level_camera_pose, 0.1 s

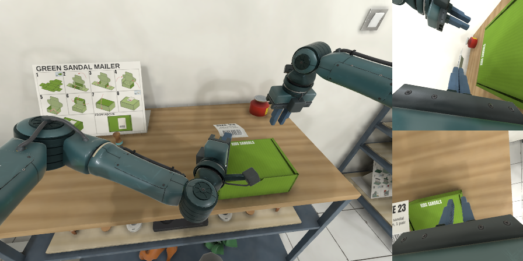R 259 325 472, -3 98 21, 99 0 12, 18. L 84 315 372, 39 6 92, 0 100 -7, 0. Base. Head 4 38. Camera 494, 0 61 79, 100 0 0
R565581368497598521599500512018 L521579343539506592500600493000 B500500500 E500500

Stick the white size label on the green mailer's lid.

L533582338539506592500600493000 E499500
